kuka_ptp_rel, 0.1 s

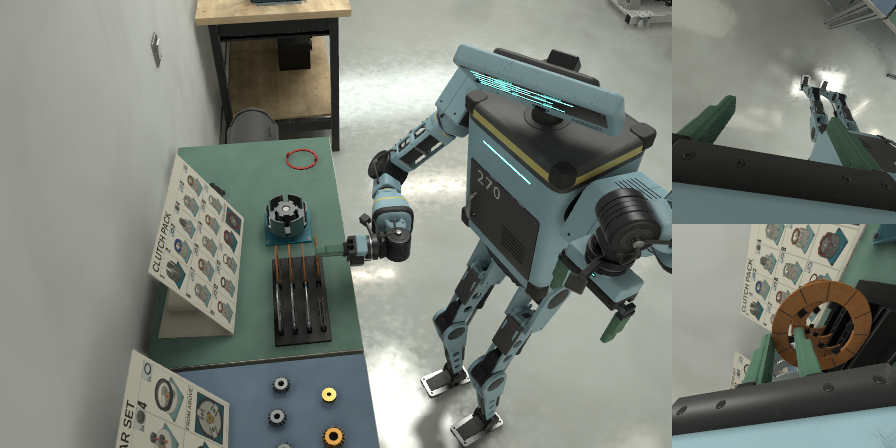R joints 41 27 -68 108 -49 -88 145, 511 -166 123, 94 -33 0, -17 -47 -87, 25. L joints 20 125 17 110 133 -101 26, 275 408 446, 0 0 -100, 0 -100 0, 110. Torso joints 513. Base. Camera 879 732 1217, -29 -63 -71, -90 43 -1

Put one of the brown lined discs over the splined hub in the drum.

R: PTP_REL {A1 1.02, A2 0.83, A3 0.70, A4 2.34, A5 3.45, A6 -1.10, A7 -1.79}
R: GRIP(12.9)
L: PTP_REL {A1 -0.13, A2 0.05, A3 0.03, A4 0.00, A5 0.01, A6 0.06, A7 0.01}
